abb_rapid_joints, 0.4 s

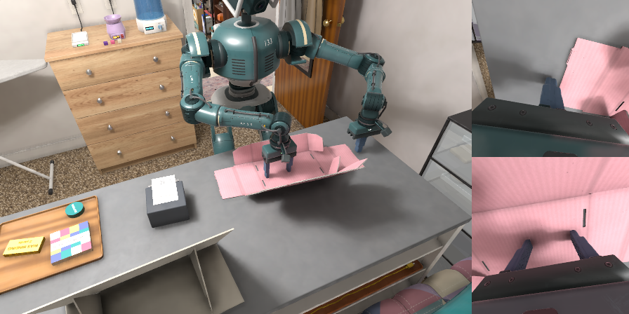R joints 80 13 -86 75 80 -89 57, 511 -26 15, 1 0 -100, 9 -100 0, 76. L joints 69 55 -71 93 79 -92 37, 486 313 19, 0 -1 -100, 3 -100 1, 0. Torso joints 357. Base. Camera 1260 -352 805, -73 17 -66, 25 97 -3
T_ROB_R: MoveAbsJ [80.0,13.3,-86.1,75.2,79.9,-88.8,56.5], vmax, fine, tool0;
T_ROB_R: g_MoveTo 75.8;
T_ROB_L: MoveAbsJ [68.9,55.2,-70.9,92.7,78.8,-91.7,37.0], vmax, fine, tool0;
T_ROB_L: g_MoveTo 0.0;
Set_torso [357.1];
Set_base [0.0,0.0,0.0];

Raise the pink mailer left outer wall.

T_ROB_R: MoveAbsJ [78.5,13.0,-87.1,74.2,79.2,-87.4,55.6], vmax, fine, tool0;
T_ROB_R: g_MoveTo 76.0;
T_ROB_L: MoveAbsJ [67.8,54.4,-71.6,91.4,77.7,-90.7,36.2], vmax, fine, tool0;
T_ROB_L: g_MoveTo 0.4;
Set_torso [356.0];
